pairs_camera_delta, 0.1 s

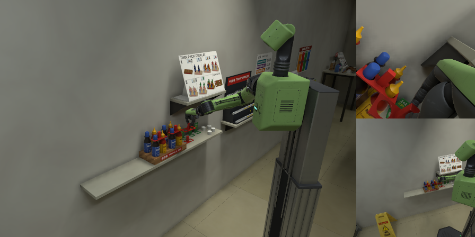R 72 31 1697, -9 75 66, -67 -54 51, 4, tips 16 32 124, 16 56 126, 7 45 63, -10 44 55. Base. Camera 844, 2 -93 -36

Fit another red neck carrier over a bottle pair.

position x=-37 y=-27 z=-19 rotation rx=+0.3 ry=+0.1 rz=-0.9 grip=-4 thumb thumb_x=+1 thumb_y=+11 thumb_z=-3 index index_x=+2 index_y=-9 index_z=-3 ring ring_x=+0 ring_y=+0 ring_z=+0 | base forward=+0 left=+0 turn_left=+0.0
